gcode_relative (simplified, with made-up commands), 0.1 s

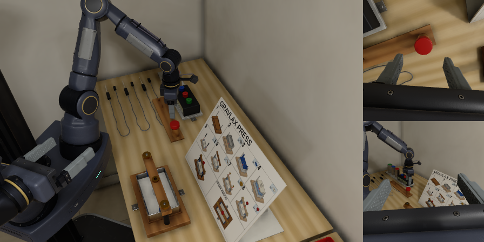R 357 -174 497, 14 99 -7, 97 -13 19, 110. L 345 392 152, 0 -1 -100, 27 -96 0, 66. Base. Camera 774 -526 993, -30 68 -67, 93 36 -5

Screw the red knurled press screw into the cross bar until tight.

T1 G91 G1 X-0.1 Y-0.5 Z0.0
T2 G91 G1 X-0.1 Y0.0 Z-10.5
